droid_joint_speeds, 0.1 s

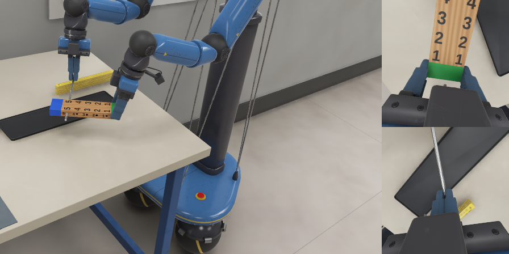R joints -12 32 77 9 -97 -36, 641 -58 105, 16 19 -97, 77 -64 0, 4. L joints -2 29 81 9 -99 -36, 643 163 101, 20 -17 -97, -64 -76 0, 59. Torso joints 725. Camera 1399 1039 835, -66 -51 -55, -68 71 15

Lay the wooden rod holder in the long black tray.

[-0.16, 0.37, -0.66, -0.04, 0.31, 0.11, 1.00, 0.00, 0.00, 0.01, 0.00, 0.00, 0.00, 0.47, 0.000]
